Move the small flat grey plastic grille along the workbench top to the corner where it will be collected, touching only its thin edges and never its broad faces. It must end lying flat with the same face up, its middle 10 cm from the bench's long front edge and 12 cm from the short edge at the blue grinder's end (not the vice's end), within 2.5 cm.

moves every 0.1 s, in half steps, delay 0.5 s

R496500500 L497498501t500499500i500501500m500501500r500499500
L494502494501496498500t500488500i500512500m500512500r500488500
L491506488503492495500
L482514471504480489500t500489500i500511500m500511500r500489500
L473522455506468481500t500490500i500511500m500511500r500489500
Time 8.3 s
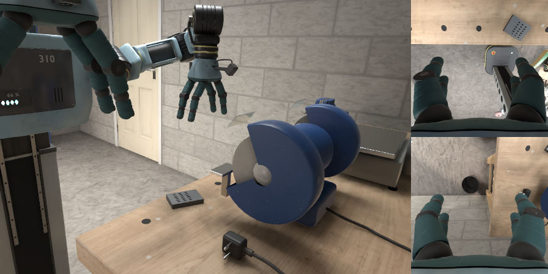C516 R466516320500600500563500577112t519434631i519566631m481566631r481434631e391474329 L501537432500600500437500423112t519566631i519434631m481434631r481566631e485495505

L462530437507456472500t500494500i500510501m500510501r500490501
L455538426505448466500t500476499i500536498m500536498r500464498
L450544418502444460500t500497500i500505500m500505500r500495500e512422378
L449548416499442458500t500478497i500532494m500532494r500468494e503424354
R497498501 L449552416497442457500t500510500i500486499m500486499r500514499
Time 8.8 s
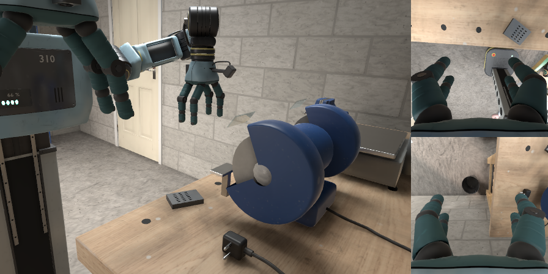C516 R466516320500600500563500577112t519434631i519566631m481566631r481434631e391474329 L500539429504600502443504418092t519554631i519446631m481446631r481554631e485493503

L450556418493442457500
L457562422489444455500
L462568430487448454500
L474570444485454457500
L488566461485462462500i500498500m500498500
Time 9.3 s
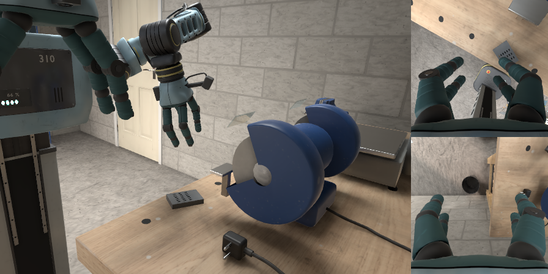C516 R466516320500600500563500577112t519434631i519566631m481566631r481434631e391474329 L491548412529595513484518403046t519534631i519472631m481472631r481529631e489478481

L500552479486472471500
L506536494490482481500r500501500
L506520501494490490500
hold
hold
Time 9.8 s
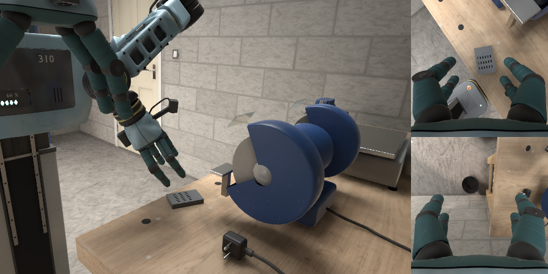C516 R466516319500600500563500577112t519434631i519566631m481566631r481434631e391474330 L484562396552582524530509405077t519547631i519454631m481454631r481546631e483474443

hold
hold
hold
L498500503
L498498503
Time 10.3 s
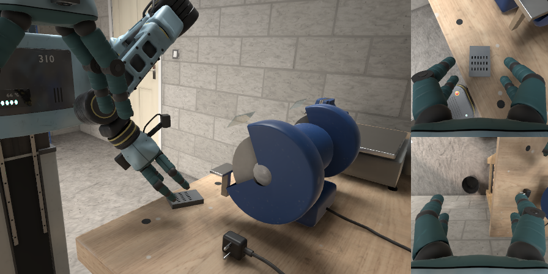C516 R466516319500600500563500577112t519434631i519566631m481566631r481434631e391474329 L485569394559577526541500409078t519547631i519453631m481453631r481547631e480478433

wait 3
L504504505
L514510508t500497500i500503500m500503500r500497500
L524520511i500505500m500505500r500495500
L529528514t500497500i500504500m500504500
L527532513t500500499i500500499m500500499r500499500e526534510
L519530511t500496500i500505500m500505500r500494500e529542510
L512522507i500504500m500504500r500496500e525536509
L506514506t500499500i500502500m500502500r500499500
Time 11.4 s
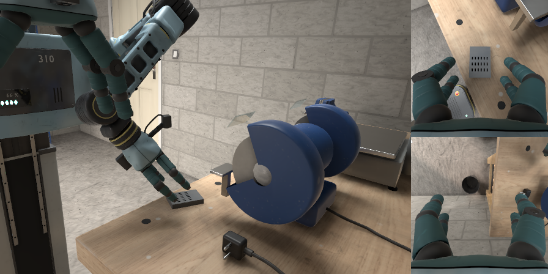C516 R466516319500600500563500577112t519434631i519566631m481566631r481434631e391474329 L486569395559577526541500409077t519547631i519453631m481453631r481547631e481479433

L501506503t500495500i500507500m500507500r500494500
Lt500497500i500501500m500501500r500499500
Lt500496500i500506500m500506500r500494500
Lt500496500i500504500m500504500
Lt500495500i500505500m500505500r500495500
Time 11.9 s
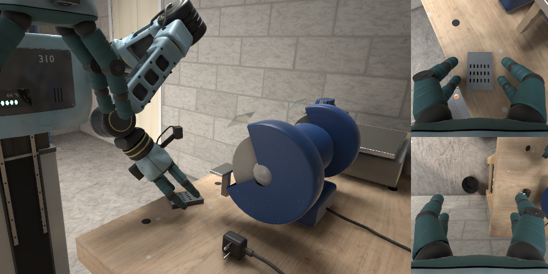C516 R466516320500600500563500577112t519434631i519566631m481566631r481434631e391474329 L491576397558577527541501409067t519542631i519459631m481459631r481540631e486485435

Lt500495500i500505500m500505500r500495500
Lt500495500i500505500m500505500r500495500
Lt500499500i500502500m500502500r500498500
Lt500495499i500507499m500508499r500492499
Lt500492498i500512497m500513497r500487497
